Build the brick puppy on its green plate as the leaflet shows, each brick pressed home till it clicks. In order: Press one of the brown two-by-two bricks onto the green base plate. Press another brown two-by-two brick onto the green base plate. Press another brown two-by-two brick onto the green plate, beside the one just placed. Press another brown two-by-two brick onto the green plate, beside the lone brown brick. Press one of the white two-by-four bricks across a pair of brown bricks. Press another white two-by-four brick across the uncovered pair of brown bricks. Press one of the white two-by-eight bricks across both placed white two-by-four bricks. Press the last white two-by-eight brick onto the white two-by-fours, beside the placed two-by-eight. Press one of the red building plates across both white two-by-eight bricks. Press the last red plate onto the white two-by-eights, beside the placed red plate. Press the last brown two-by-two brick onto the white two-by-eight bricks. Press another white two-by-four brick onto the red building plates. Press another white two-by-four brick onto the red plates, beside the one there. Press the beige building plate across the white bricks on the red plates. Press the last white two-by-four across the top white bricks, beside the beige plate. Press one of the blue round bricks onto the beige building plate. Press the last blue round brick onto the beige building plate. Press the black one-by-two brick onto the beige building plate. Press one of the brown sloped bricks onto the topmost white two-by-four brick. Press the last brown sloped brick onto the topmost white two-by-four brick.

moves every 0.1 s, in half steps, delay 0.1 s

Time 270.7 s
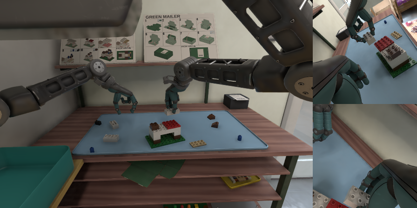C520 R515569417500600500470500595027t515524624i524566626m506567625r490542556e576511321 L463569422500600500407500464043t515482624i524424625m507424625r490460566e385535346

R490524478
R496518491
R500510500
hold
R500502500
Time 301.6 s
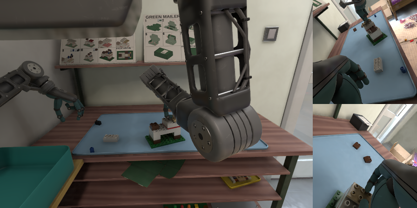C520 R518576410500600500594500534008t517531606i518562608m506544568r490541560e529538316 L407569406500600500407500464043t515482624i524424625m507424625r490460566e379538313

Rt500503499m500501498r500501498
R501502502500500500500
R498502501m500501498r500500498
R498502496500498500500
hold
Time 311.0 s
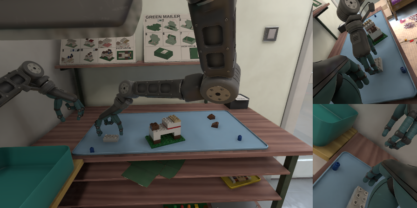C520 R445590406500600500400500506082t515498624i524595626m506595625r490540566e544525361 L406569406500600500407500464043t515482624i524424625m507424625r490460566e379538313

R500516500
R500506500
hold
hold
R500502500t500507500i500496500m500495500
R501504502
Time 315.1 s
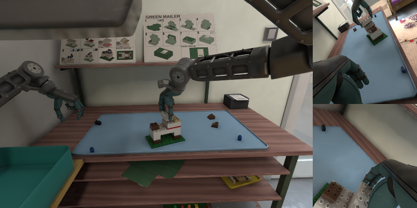C520 R509569407500600500467500594059t515511625i523585626m506585625r490543556e584500325 L406569406500600500407500464043t515482624i524424625m507424625r490460566e379538313

hold
R502504499500498500500
R506508499
R507512501500498500500
R505510502
R503508501
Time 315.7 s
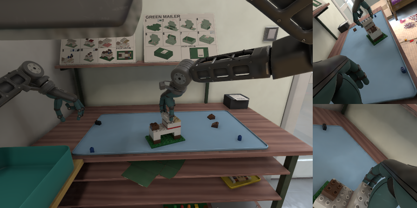C520 R510571407500600500465500594059t515511625i523585626m506585625r490543556e585500325 L406569406500600500407500464043t515482624i524424625m507424625r490460566e379538313

R502506499
R503506501
hold
hold
hold
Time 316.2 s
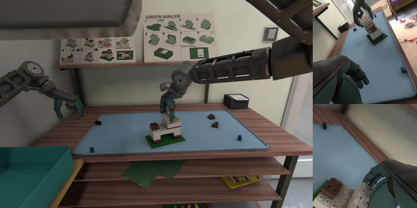C520 R511572407500600500465500594059t515511625i523585626m506585625r490543556e584500325 L406569406500600500407500464043t515482624i524424625m507424625r490460566e379538313

R499504498t502525496i500489499m499488498r500499501
R500508496t503535492i499483498m499483496
R501514493t503536491
R500518491t503536491i499482498m500481496
R502520490r500501499
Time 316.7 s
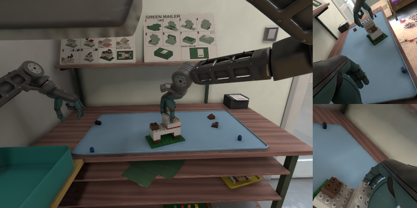C520 R511573407500600500465499594058t515512624i524585625m506585625r490542557e584500324 L407569406500600500407500464043t515482624i524424625m507424625r490460566e379538313

R501520488i499481498
R500520487
R500524487
hold
hold
R499512494t502527495i499486499m500485497
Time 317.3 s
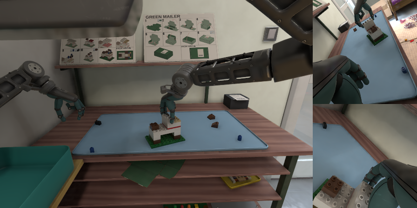C520 R511573407500600501465499594057t515513624i524585625m506585625r490543556e584500324 L407569406500600500407500464043t515482624i524424625m507424625r490460566e379538313

R500502500t500509499i500495500m500495499
R499500503t500499500i500501500m500501500
R499498503t500497500i500503500m500503500
R500488500t500496500i500505500m500505500
R500476500t500489500i500510500m500509500r500498504
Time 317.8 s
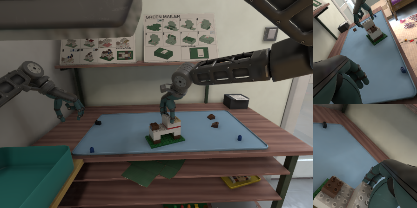C520 R511572407500600500465500594065t515509624i524589625m506588625r490543556e584500325 L406569406500600500407500464043t515482624i524424625m507424625r490460566e379538313

R500470500t500491500i500505500m500505500r500497506
R500468500t500495500i499500500m500501500r500498507
R500466500t500500501i500497500m500498500r500499506
R500466500t500501500
R500476500r500500502
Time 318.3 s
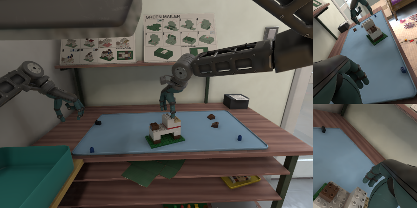C520 R511564407500600500465500594076t515501625i524592626m506592625r490540565e587495326 L406569406500600500407500464043t515482624i524424625m507424625r490460566e379538313

R500486500r500500501
Rr500500501
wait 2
Ri500501500m500499500
Rt500497500i498504500m499488499
Rt500492500i495509500m498468484
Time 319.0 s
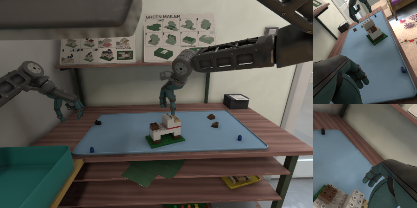C520 R511562407500600500465500594076t515501624i524592626m506591625r490540566e588494327 L406569406500600500407500464043t515482624i524424625m507424625r490460566e379538313

Rt500488499i494511498m500456461
Rt500490499i494508498m501470457
Rm502487473
hold
Rm500499494
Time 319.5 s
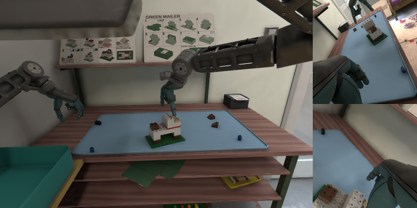C520 R511562407500600500465500594072t515488623i516605624m506544580r490540566e588494327 L406569406500600500407500464043t515482624i524424625m507424625r490460566e379538313

hold
Rt500505502i499490502
R500498500t500511502i499482502
R500496500t500511501
Rt500511500i500490500
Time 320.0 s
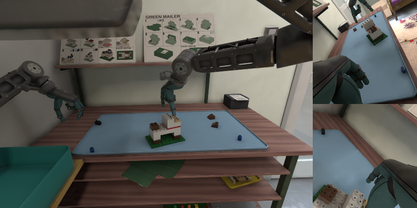C520 R511562407500600500465500594058t515494625i515591626m506544575r490540566e588494327 L406569406500600500407500464043t515482624i524424625m507424625r490460566e379538313

Ri500490500
Ri500490499
Rt500504499i500489500
Rt500510500i500495500
R501500502t500511500i500495500
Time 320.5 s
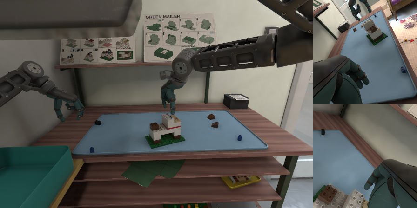C520 R511562407500600500465500594039t515506625i515576625m506544574r490540566e588494327 L406569406500600500407500464043t515482624i524424625m507424625r490460566e379538313

R501498506502500499500t500509500i500496500
R503494514504500500500t500510500i500496500
R507488528507502501500t500502499i500496499e490518494
R513480545509506500500t501513497i502485496m500500498r500500498e483532488
R522474558513508498500t500504499i500496499m500499500r499500500e475544485
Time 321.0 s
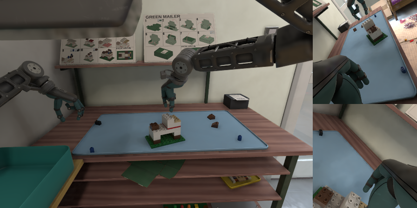C520 R512560411500600503466497594023t515519624i515570625m506544574r490540566e586497326 L407569406500600500407500464043t515482624i524424625m507424625r490460566e379538313

R534468570515510499500t500513498i501490498m500500498r500500498e470548484
R547466575517514498500t499498501i499508502m500500501r500500501e463556478
R564464573517518498500e455562475
R581466570515520499500e447566473
R599474558513524498500t500497501e439566470
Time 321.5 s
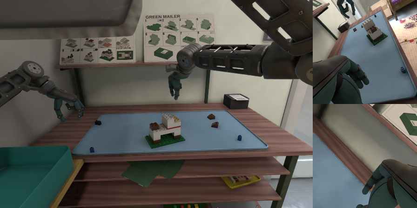C520 R523552429502599516477485596017t515525624i515569625m506544574r490540566e576511321 L406569406500600500407500464043t515482624i524424625m507424625r490460566e379538313

R617482543510528497500e432566469
R629496522505530497500e423562466
R638514500500530500500e419560466
R638530478496530502500e415552468
R633546453493530503500e415548468
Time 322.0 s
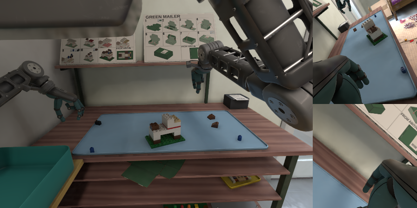C520 R551550436506598520498480598020t515523625i515570625m506544574r490540566e562523315 L406569406500600500407500464043t515482624i524424625m507424625r490460566e379538313

R622556434490530503500e416540469
R607568419488528503500e417534471
R591572412487524506500e422526476
R571572408486522507500e430520479
R553566412487518506500e438514483
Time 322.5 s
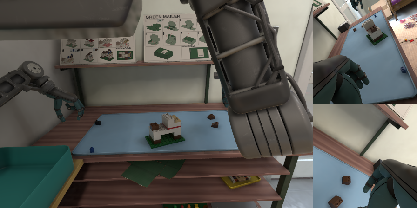C520 R580565418505599510522489597020t515523625i515570625m506544574r490540566e541533308 L406569406500600500407500464043t515482624i524424625m507424625r490460566e379538313

R538558422489514505500e448510485
R525544437491510504500e460506491
R514530455493508503500e473504495
R507516477e486502498
hold
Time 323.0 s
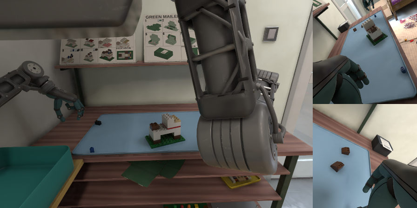C520 R588578399500600501534499594020t515523625i515570625m506544574r490540566e529535304 L406569406500600500407500464043t515482624i524424625m507424625r490460566e379538313

hold
hold
R501504502e507498497
R501514502e515494490
R502530499498500501500e523490484
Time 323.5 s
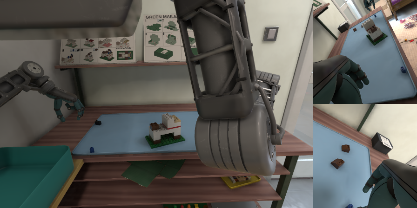C520 R589580399500600500534500594020t515523625i515570625m506544574r490540566e530535303 L406569406500600500407500464043t515482624i524424625m507424625r490460566e379538313

R500544500e530488483
R501556502e537484480
R501558502e541482480
R502544499e527486487
R499526498e511494495
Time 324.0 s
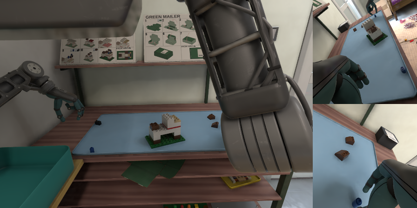C520 R589592399500600499534501594020t515523625i515570625m506544574r490540566e538531299 L407569406500600500407500464043t515482624i524424625m507424625r490460566e379538313

R498510501
hold
hold
R500500500
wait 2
R500504500t500507500i499496500
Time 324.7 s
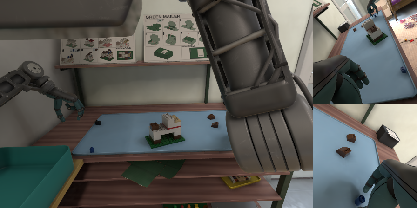C520 R589593399500600500534500594020t515523625i515570625m506544574r490540566e538531299 L406569406500600500407500464043t515482624i524424625m507424625r490460566e379538313

R500506500
R498506501502500499500t500507500i500495500
Rt500505500i500495500
Rt500505500i500495500
Rt500505500i500495500
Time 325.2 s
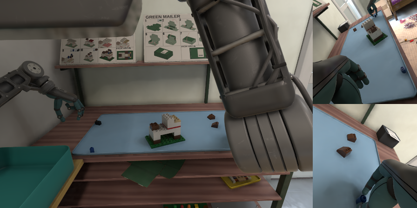C520 R589594399500600500534500594008t515531625i515564625m506543574r490540566e538531299 L406569406500600500407500464043t515482624i524424625m507424625r490460566e379538313

Rt500505500i501495500
Rt500501500i500498500
Rt501505498i501495498m500500499r500500499
Rt501510497i501491497m500500497r500500497
hold
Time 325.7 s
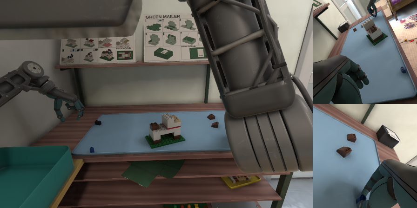C520 R589594399500600500534500594003t515534625i516561625m506544573r490540565e538531299 L406569406500600500407500464043t515482624i524424625m507424625r490460566e379538313

Rm500500497r500500497
Rm500500497r500500497
R500490500m500500497
R500474500m500500497r500500497
R493454499500498500500
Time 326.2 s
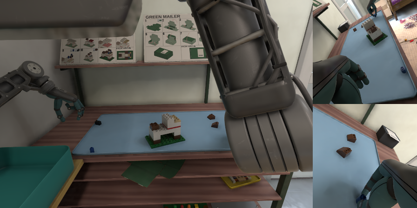C520 R589592399500600500534500594003t515535625i515561625m506544568r490540560e538531299 L406569406500600500407500464043t515482624i524424625m507424625r490460566e379538313

R480438501500494500500m500500497r500501497
R454432502500488500500
R427436504498482501500m500500497r500501498
R403444507498476501500e508484470
R394450507500474500500e522478467
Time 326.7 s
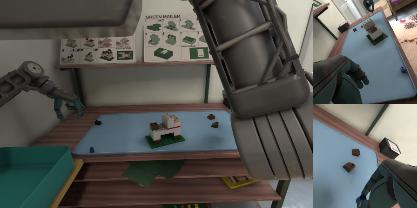C520 R575577400500600500523500597003t515535625i515561625m506544564r490542557e538528293 L406569406500600500407500464043t515482624i524424625m507424625r490460566e379538313

R394452507501472502500m500501498r500502499e519482475
R394452507499472503500
R391454508499472503500
R390458507500472500500
R390464507500472500500
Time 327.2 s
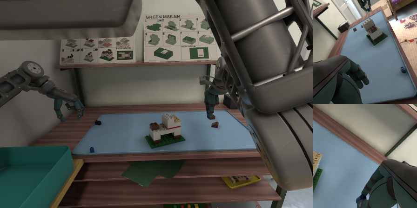C520 R551566402500600500502500600003t515535625i515561625m506545562r490544556e541526290 L406569406500600500407500464043t515482624i524424625m507424625r490460566e379538313

R390472507500472500500
R395486509499472503500
R405498506498476501500
R427512504500480500500
R451522504500488500500
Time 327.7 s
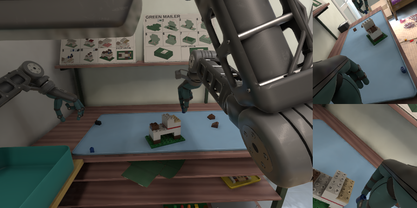C520 R524562404501600500478500597003t515535625i515561625m506545562r490544556e540528293 L406569406500600500407500464043t515482624i524424625m507424625r490460566e379538313

R474526501501492502500
R489520501
R500512500
hold
hold
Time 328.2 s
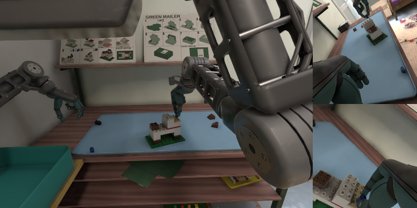C520 R521566405500600500474500597003t515535625i515561625m506545562r490544556e540528293 L406569406500600500407500464043t515482624i524424625m507424625r490460566e379538313

R500500500
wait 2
R494506496
R488512494499502498500
R488516493
R491512495
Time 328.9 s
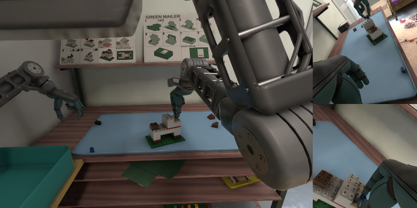C520 R519568404501600500475500597003t515535625i515561625m506545562r490544556e538528293 L406569406500600500407500464043t515482624i524424625m507424625r490460566e379538313

R496510497
R498508501
hold
R498502501
R499502498
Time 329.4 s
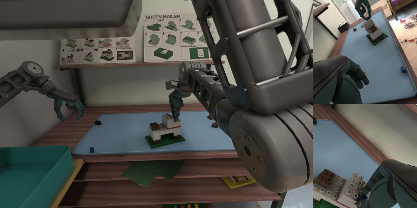C520 R518570404501600500475500597003t515535625i515561625m506545562r490544556e538528292 L407569406500600500407500464043t515482624i524424625m507424625r490460566e379538313

hold
R502502499
R503500501
R501500502
R498500501
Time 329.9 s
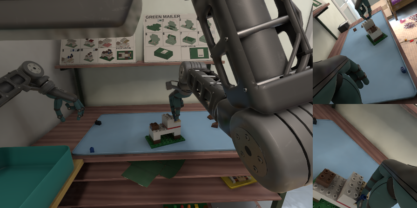C520 R519570404501600500475500597003t515535625i515561625m506545562r490544556e538528292 L406569406500600500407500464043t515482624i524424625m507424625r490460566e379538313

hold
hold
hold
R500502500t501511497i502489497m500500501
R499504498t502516494i503484494r500499501
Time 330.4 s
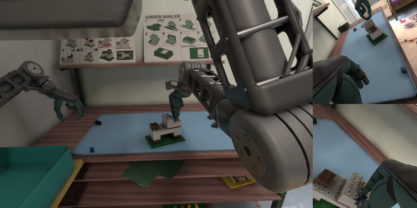C520 R518570404501600500475500597003t515535625i515561625m506545562r490544556e538528292 L407569406500600500407500464043t515482624i524424625m507424625r490460566e379538313

R500508496t502517494i503483494
R499510494t502518494
R499510494r500500499
R499510494498500501500
hold
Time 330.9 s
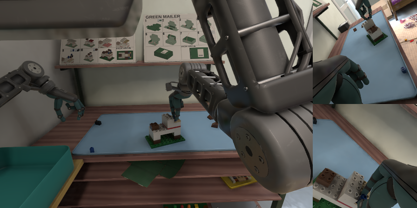C520 R518570403500600500475500597002t515536624i516561625m507545563r490543555e537528291 L407569406500600500407500464043t515482624i524424625m507424625r490460566e379538313

hold
R499510494
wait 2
R499506498t501508497i501491497 L508500507e487498511
R498502501t500499500i500499500 L519500520e472496525
R499500503t500498500i500502500 L531500536e463494542
R500498500t500496500i500504500 L541500547e478496555
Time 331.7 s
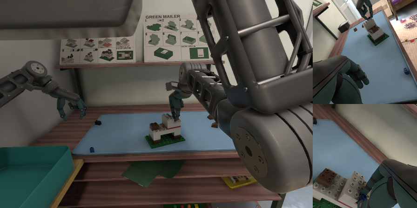C520 R518570403500600500475500597005t514534624i516562626m507545563r490543555e537528292 L410569410500600500407500464043t515482624i524424625m507424625r490460566e375538318

R500488500t501489500i500510500m500500502r500499503 L553500559e488494568
R500476500t501488500m500497504r500499505 L562500568e498494579
R496466502t500492500i499504500m500500506r500499506 L564498571e496488584
R488464499500498500500m500500506r500499506 L561498571e504486582
R463470491500492500500i500499500m500500506r500499505 L555498562e507484574
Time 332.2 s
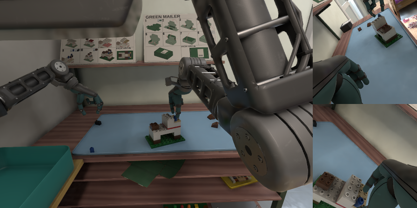C520 R517564403500600500475500597020t515523624i515571626m507544569r490541562e538528293 L425569426500600500407499464043t515482624i524424625m507424625r490460566e374536337

R434480483500486500500m500500502 L548500552e503484565
R405490477500480500500m500500502r500500502 L535500541e502484550
R389496474500476500500t500501500m500500502r500500501 L524500531e497484539
R385500474500476500500 L519500520e493488528
R385502474498476501500 L510502511e489492519
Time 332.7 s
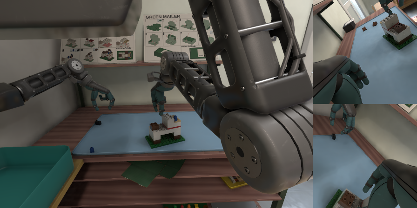C520 R495562398501600500459500591020t515523624i515571626m507543574r490541566e534530293 L434569436500600500407500464043t515482624i524424625m507424625r490460566e374532349

R385508474499476503500e500512527 Le493496508
R385516474501476502500e503512530 L498500501500500500500
R392530475500478500500e487512524
R392538475498478501500e484514530
R395548475498478501500e492514539
